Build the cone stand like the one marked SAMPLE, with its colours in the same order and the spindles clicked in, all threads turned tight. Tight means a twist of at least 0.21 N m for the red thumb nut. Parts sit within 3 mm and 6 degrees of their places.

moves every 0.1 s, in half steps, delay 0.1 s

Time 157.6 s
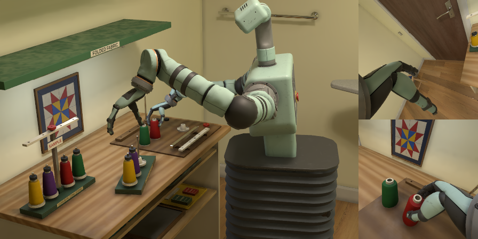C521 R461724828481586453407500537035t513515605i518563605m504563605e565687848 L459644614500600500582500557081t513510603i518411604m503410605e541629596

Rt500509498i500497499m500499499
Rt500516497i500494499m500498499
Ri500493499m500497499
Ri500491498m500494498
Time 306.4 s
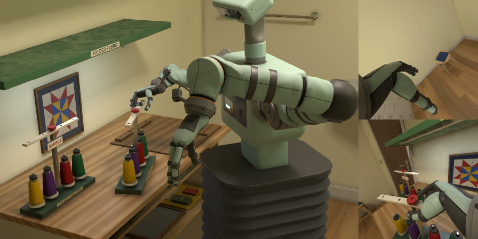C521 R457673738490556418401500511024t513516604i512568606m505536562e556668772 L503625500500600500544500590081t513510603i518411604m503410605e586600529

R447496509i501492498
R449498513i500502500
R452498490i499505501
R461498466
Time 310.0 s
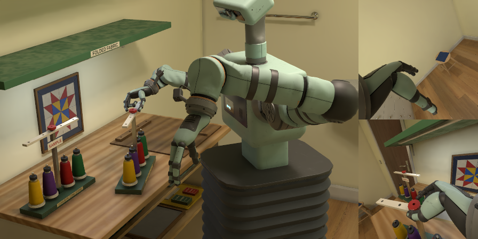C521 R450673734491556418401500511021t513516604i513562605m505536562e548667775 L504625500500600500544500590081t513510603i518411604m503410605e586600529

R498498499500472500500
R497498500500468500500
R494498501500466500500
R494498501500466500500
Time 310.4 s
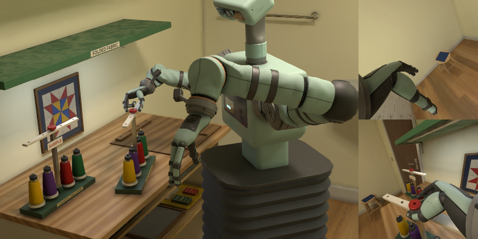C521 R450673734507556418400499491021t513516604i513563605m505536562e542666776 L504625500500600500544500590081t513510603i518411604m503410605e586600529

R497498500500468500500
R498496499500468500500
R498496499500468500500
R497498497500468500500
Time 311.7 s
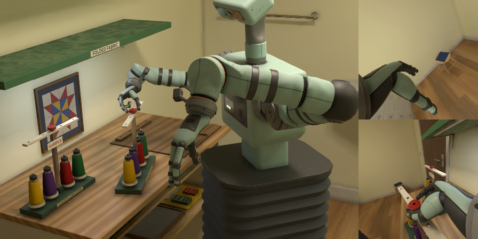C521 R449673734541556428413499450021t513516604i513563605m505536562e523660779 L504625500500600500544500590081t513510603i518411604m503410605e586600529

R503496500t500508500i500491500
Rt501512498i501489498m500500499
Rt503528489i504473489m500500498
Rt506542477i508461477m500500497
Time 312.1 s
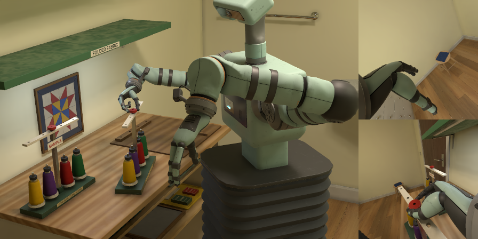C521 R449673734541556428413499450014t512521605i513558605m506536561e523660779 L504625500500600500544500590081t513510603i518411604m503410605e586600529

Rt506543474i504459473
Rt506535477i500470479m500500497
Rt508531479i504478484
Rt509529481i504481487m500500497
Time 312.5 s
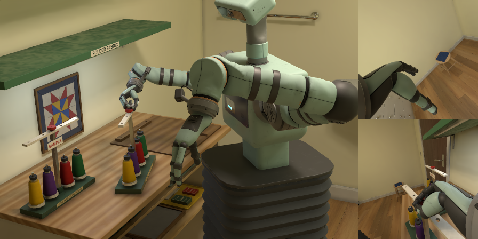C521 R451672734541556428413499450000t510543597i517530593m505537558e523660779 L505625500500600500544500590081t513510603i518411604m503410605e586600529

Rt508521487i502492497
Rt503483508i496524513m500500503
Rt501483507i495524512m500500504
Rt503485505i496521509m500500505
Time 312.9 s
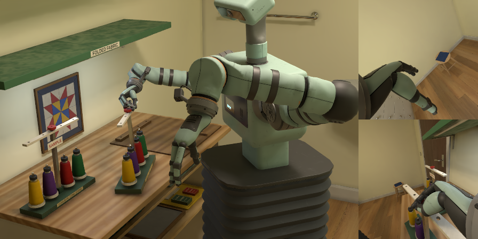C521 R450672734541556428413499450000t509542599i517531597m505537558e523660779 L504625500500600500544500590081t513510603i518411604m503410605e586600529

Rm500500504
R495502503
R496500502t503487505m500500501
Ri497520508
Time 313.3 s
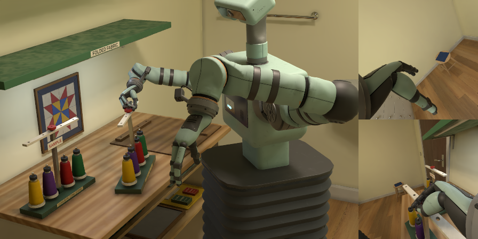C521 R450672734541556428413499450000t508540600i516532598m505536563e523660779 L505625500500600500544500590081t513510603i518411604m503410605e586600529

Rt505490503
Rt504497501i498518506
Ri497520505
Rt501500500i496522505
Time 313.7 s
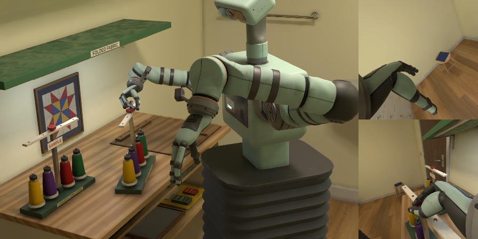C521 R451672734541556428413499450000t512527605i515539601m505536563e524659779 L505625500500600500544500590081t513510603i518411604m503410605e586600529

Rt500497500i495527505
R490506500t500491500i495535503
R490508500501506498500t500489500i495540501
R493510499501520498500i496541499
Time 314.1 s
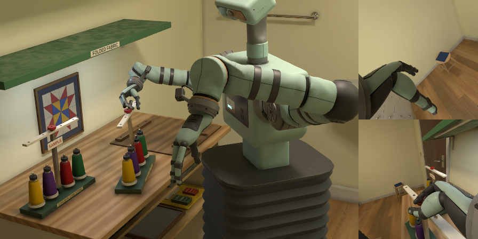C521 R450671734540556427413499451008t512522605i514549603m505536563e523659779 L505625500500600500544500590081t513510603i518411604m503410605e586600529

R494512501501524498500i496538498
Ri496530496
R493510499i495520496
Ri495511497
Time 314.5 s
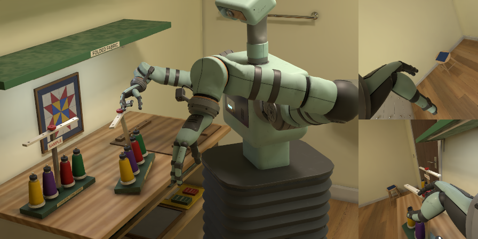C521 R450672734531556423408498461031t512516605i514581604m505536563e528661779 L505625500500600500544500590081t513510603i518411604m503410605e586600529

Ri495501499
Ri495494501
Ri495490502
Ri499486502
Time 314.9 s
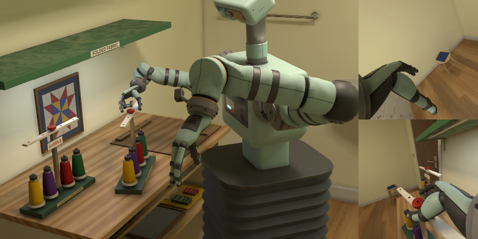C521 R450673734531556424408499461032t512515605i510582603m505536562e528662779 L504625500500600500544500590081t513510603i518411604m503410605e586600529

Ri502485502
Ri502488501
Ri502493500
hold
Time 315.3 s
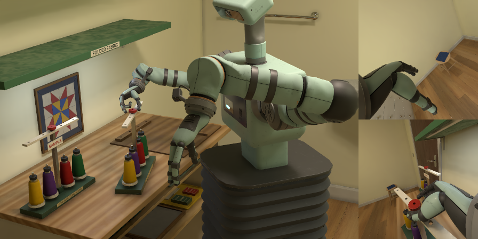C521 R449673734532556424408499461023t512515605i512566606m505536563e528661779 L504625500500600500544500590081t513510603i518411604m503410605e586600529

hold
hold
hold
hold
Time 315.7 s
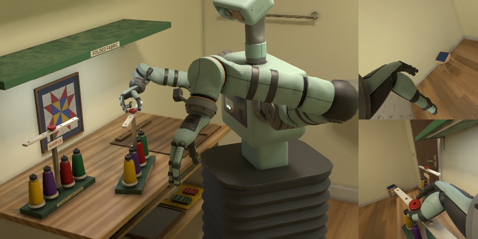C521 R449673734532556424408499461022t512515605i513564605m505536563e528661779 L504625500500600500544500590081t513510603i518411604m503410605e586600529

hold
hold
hold
R497496500t500501500i500499500
R494496501t500506500i500493500
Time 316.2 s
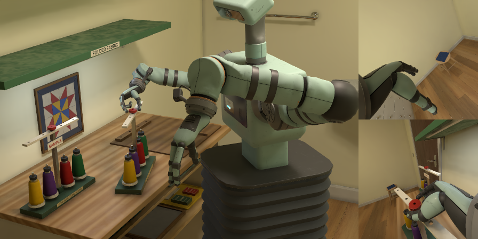C521 R449673734532556424408499461022t512515605i513564605m505536563e528661779 L504625500500600500544500590081t513510603i518411604m503410605e586600529

Rt500511500i500488500
R500498500t500504500i500495500
Rt501514496i502488496m500500499
Rt503531487i505471487m500500497
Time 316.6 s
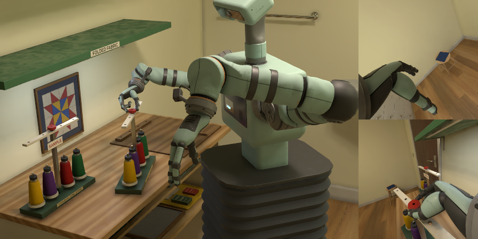C521 R448673734532556424408499461015t512520605i512559606m505536563e527661779 L504625500500600500544500590081t513510603i518411604m503410605e586600529

Rt506544474i508459474
Rm500500497
Rt507542475i508458473m500500497
Ri508457472
